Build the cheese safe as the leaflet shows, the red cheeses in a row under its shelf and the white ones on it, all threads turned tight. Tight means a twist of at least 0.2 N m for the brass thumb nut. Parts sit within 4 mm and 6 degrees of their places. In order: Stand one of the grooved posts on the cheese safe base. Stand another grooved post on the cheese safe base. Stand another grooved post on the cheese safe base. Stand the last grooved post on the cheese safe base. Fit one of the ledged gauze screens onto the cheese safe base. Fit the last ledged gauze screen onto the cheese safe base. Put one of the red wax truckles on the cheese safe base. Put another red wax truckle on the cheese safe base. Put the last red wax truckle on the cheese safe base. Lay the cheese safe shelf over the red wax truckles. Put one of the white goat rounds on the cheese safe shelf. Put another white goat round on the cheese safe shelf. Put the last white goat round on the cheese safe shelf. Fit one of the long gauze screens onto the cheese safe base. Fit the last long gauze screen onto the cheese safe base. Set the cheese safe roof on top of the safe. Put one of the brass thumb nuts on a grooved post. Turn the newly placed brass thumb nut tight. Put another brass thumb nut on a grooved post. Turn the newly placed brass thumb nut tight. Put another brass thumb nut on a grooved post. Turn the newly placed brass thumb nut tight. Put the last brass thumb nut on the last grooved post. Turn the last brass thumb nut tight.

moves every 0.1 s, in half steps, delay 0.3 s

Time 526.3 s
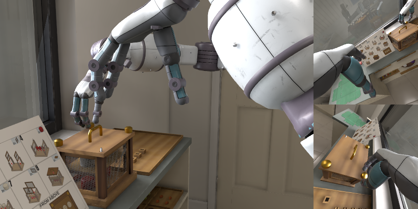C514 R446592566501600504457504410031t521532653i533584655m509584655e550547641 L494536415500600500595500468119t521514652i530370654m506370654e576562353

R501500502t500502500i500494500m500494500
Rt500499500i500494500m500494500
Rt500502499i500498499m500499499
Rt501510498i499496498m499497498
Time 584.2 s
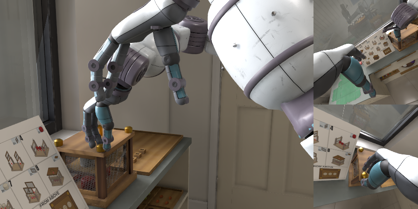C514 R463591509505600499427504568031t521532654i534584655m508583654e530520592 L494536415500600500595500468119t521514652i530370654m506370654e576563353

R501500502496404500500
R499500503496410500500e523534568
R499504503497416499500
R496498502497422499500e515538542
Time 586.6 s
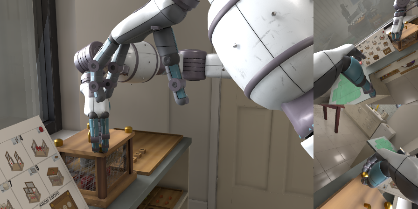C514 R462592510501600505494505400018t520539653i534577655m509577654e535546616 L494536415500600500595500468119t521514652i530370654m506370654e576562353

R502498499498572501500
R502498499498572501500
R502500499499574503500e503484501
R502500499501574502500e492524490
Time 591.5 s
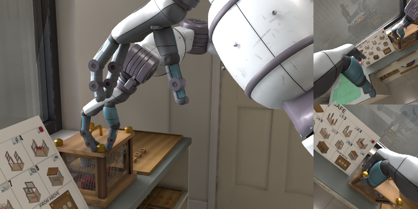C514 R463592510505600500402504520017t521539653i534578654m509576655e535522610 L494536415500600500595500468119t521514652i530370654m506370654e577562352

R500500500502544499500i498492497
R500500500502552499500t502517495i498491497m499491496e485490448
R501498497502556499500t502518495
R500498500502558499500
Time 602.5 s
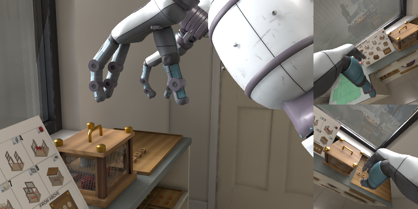C514 R503565557501600501406501534031t521532653i534584655m509584654e576498653 L494536415500600500595500468119t521514652i530370654m506370654e576562352

hold
hold
hold
hold
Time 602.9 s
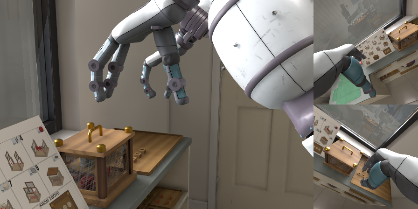C514 R503565557501600501406501534031t521532653i534584655m509584654e576498653 L494536415500600500595500468119t521514652i530370654m506370654e576562352

done
